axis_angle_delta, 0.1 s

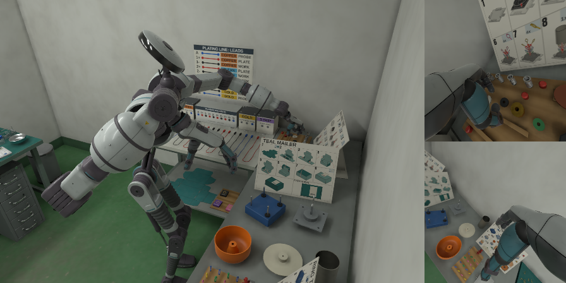R 348 -579 574, 1 0 -100, 100 0 1, 119, tips 21 -14 152, 30 130 154, 6 130 155. L 812 578 50, 0 0 -100, -90 -43 0, 19, tips 24 -31 133, 25 -85 136, 9 -54 92. Base. Camera 460 -1360 1127, -11 86 -51, 99 11 -3

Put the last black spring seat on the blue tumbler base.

right thumb: 0.0 0.0 0.0; index: 0.0 0.0 0.0; middle: 0.0 0.0 0.0
left position: 0.2 -0.4 -0.7; rotation: -0.78 -0.63 0.00 0.5; gripper: 1.9; thumb: 0.0 0.0 0.0; middle: 0.0 0.0 -0.1
base: 0.0 0.0 0.0
